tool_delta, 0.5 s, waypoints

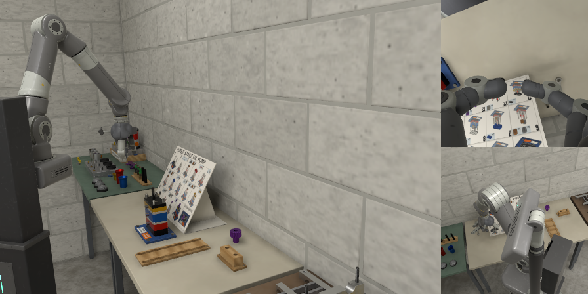R -450 413 1731, 0 100 0, -11 0 99, 18, tips 0 -22 158, 30 123 158, 0 19 160, -30 125 157. Base. Camera 645, -1 21 98, 100 3 0

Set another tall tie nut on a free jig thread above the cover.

R376605602492489563506t500498500i500502498m500503500r500500500 B500500500
